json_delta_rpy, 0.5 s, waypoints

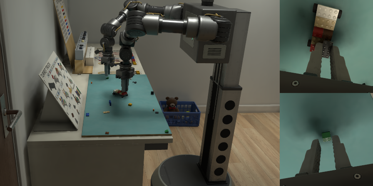R 568 -316 51, 0 0 -100, -39 -92 0, 22. L 474 -7 56, 0 0 -100, -70 -72 0, 15. Base. Camera 610 1610 668, -13 -92 -36, -99 12 4

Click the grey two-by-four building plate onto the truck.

{"right": {"position": {"x": 0.0, "y": 0.2, "z": 0.1}}, "left": {"position": {"x": 2.3, "y": -0.5, "z": -4.6}, "grip": 0.00}}
